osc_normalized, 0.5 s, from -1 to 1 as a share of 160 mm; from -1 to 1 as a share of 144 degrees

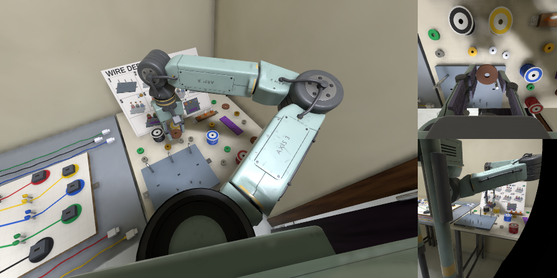R 599 57 908, 0 -1 -100, 36 -93 1, 44. Base. Head -10 54. Camera 228 -12 1338, 58 -10 -81, -17 -99 0

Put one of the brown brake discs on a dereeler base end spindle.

[-0.522, 0.582, -0.008, 0.000, 0.000, 0.000, 0.37, 0.000, 0.000, 0.000, 0.000, 0.000]
